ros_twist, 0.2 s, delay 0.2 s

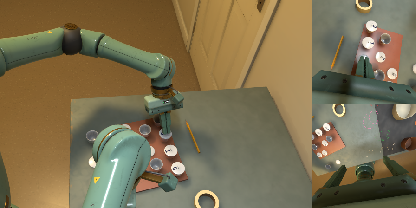R 466 -94 280, 0 0 -100, 0 -100 0, 110. L 613 226 65, 12 -49 -86, -97 -25 0, 2. Camera 463 -356 951, 11 61 -79, 99 -8 8

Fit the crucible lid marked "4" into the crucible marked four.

right_twist: {linear: {x: 0.000, y: 0.000, z: 0.000}, angular: {x: 0.00, y: 0.00, z: 0.00}}
right_gripper: {position: 0.110}
left_twist: {linear: {x: -0.034, y: 0.131, z: 0.031}, angular: {x: 0.00, y: 0.00, z: 0.00}}
left_gripper: {position: 0.000}
